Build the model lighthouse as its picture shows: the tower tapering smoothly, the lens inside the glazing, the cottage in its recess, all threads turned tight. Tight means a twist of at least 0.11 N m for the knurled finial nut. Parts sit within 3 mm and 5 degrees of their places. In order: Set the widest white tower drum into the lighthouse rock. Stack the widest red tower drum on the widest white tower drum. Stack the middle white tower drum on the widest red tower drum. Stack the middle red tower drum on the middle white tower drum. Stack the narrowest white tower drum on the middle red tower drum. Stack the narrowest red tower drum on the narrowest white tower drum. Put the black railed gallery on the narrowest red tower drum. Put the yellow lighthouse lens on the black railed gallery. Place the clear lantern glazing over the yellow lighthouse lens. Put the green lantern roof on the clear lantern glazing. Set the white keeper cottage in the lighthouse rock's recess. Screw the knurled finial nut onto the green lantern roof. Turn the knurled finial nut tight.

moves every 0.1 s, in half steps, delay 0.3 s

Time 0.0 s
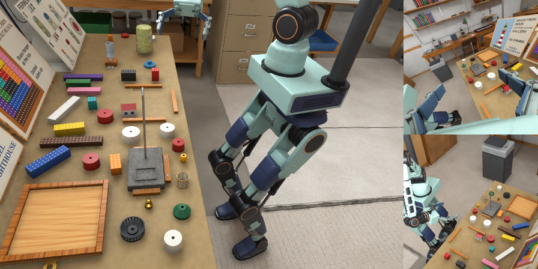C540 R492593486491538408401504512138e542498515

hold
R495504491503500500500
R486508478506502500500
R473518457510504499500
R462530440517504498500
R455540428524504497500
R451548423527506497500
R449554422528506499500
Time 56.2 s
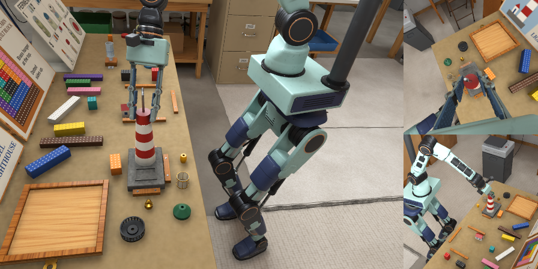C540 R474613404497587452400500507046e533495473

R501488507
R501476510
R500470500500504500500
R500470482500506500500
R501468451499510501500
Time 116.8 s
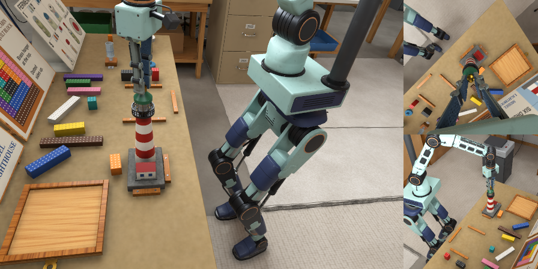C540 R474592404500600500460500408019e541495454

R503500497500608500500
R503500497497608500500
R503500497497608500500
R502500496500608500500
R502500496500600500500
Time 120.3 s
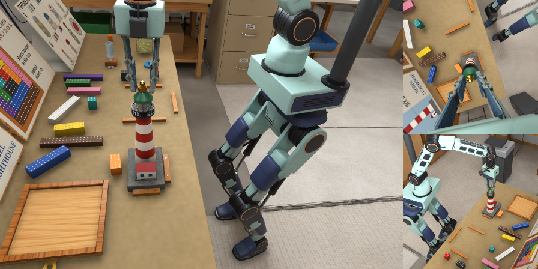C540 R474592404500600500599500515031e534496463

R500500500501394501500
R500500500500392500500
R500502500500392500500e477512526
R500502500500392500500
R500500500500394500500
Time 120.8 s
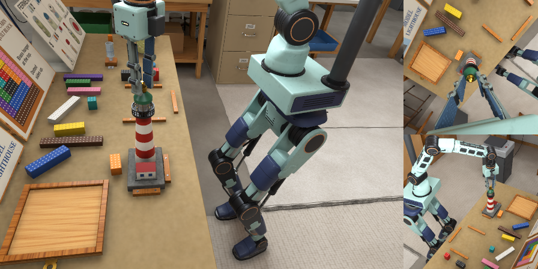C540 R474592404500600500538500592031e530497467

R500500500500400500469
R499500501500434500500
R499500501500482500500
R501500499500542500500
R500500500500588500500
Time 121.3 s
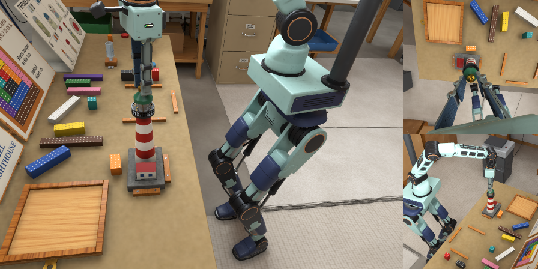C540 R474592404500600500442500582031e524501473

R500500500500606500500
R500500500500608500500
R500500500500608500500
R500500500500606500500
R500500500500606500500
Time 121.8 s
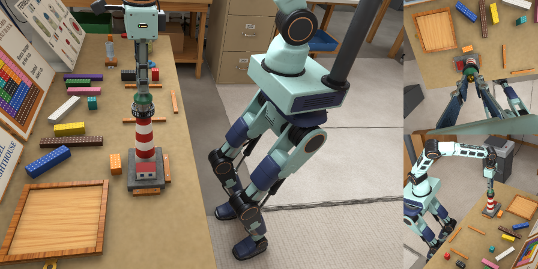C540 R474592404500600500483500598019e527499471

R500500500499610499500
R500500500499608499500
R501500499500608500500
R501500499500608500500
R501500499500608500500
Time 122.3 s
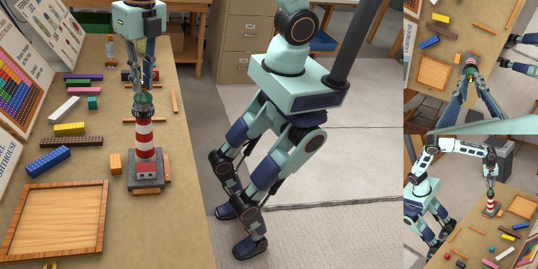C540 R474592404500600500576500565019e532497465

R501500499500608500500
R501500499500608500500
R501500499499608499500
R501500499499608499500
R501500499500608500500
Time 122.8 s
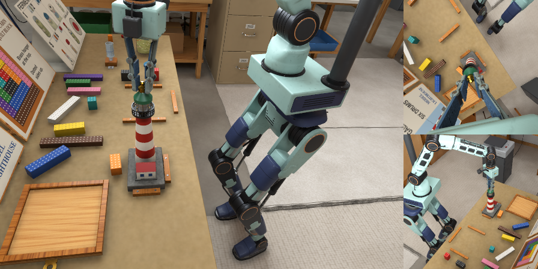C540 R474592404500600500595500469019e536495460

R501500499500608500500
R501500499499610499500
R501500499497608500500
R501500499497608500500
R501500499499608499500
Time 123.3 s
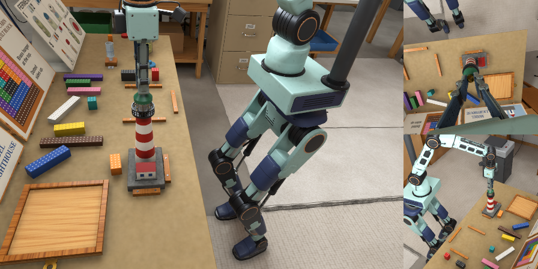C540 R474592404500600501521501402019e539495456

R501500499499608499500
R501500499500608500500
R501500499500608500500
R501500499500608500500
R501500499500608500500e506500492
